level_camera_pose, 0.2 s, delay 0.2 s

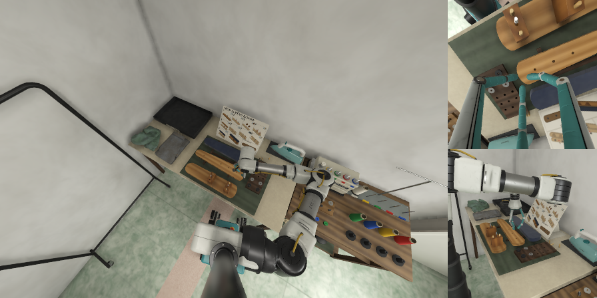R 125 1028 391, -1 100 2, -10 -2 99, 24, tips 0 -19 199, 16 9 199, -16 9 199. Base. Camera 1992, 0 87 49, 100 0 0
R531757348499600502490498599024t500500500i500500500m500500500 B500500500

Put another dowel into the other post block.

R552762368499600502477498597024
